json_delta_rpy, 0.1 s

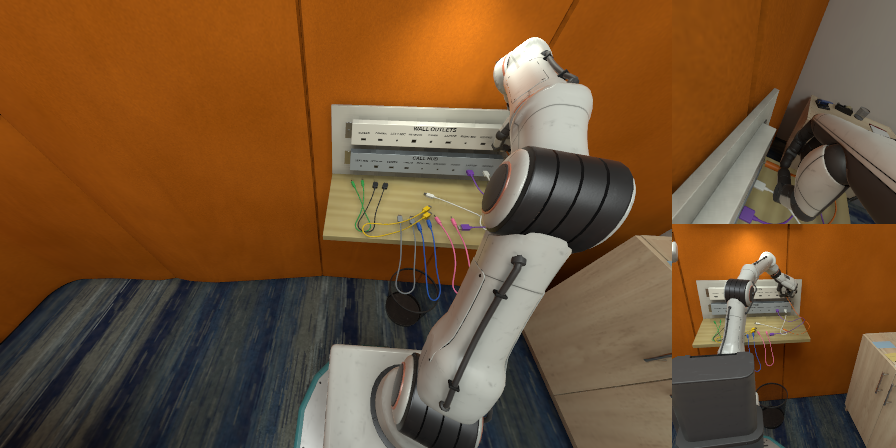R 698 -332 1044, 28 0 -96, -3 -100 -1, 0, tips 24 57 155, 26 77 157, 9 64 89, -14 61 80, -31 59 72. Base. Camera 20 161 1419, 67 4 -74, 7 -100 0

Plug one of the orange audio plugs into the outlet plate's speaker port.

{"arm": {"position": {"x": 2.2, "y": -0.3, "z": 1.0}, "thumb": {"thumb_x": 0.0, "thumb_y": 1.1, "thumb_z": -1.9}, "index": {"index_x": 0.1, "index_y": -1.0, "index_z": -1.9}}}
